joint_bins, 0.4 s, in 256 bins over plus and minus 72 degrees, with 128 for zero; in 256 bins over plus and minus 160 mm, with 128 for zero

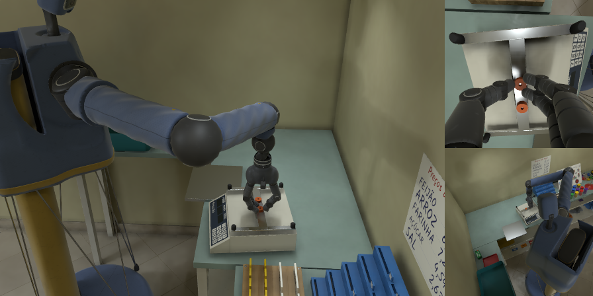R joints 113 75 -126 117 -75 -2 -17, 582 -536 129, 1 0 -100, -84 54 -1, 12, tips 0 -19 176, 15 17 177, -15 16 177. Torso joints 748. Base. Camera -79 -1553 1048, 39 78 -49, 89 -45 -1

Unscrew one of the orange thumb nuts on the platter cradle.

131 127 125 128 129 128 54 1 128 128 128 128 128 128 128 128 128 127 128 128 128
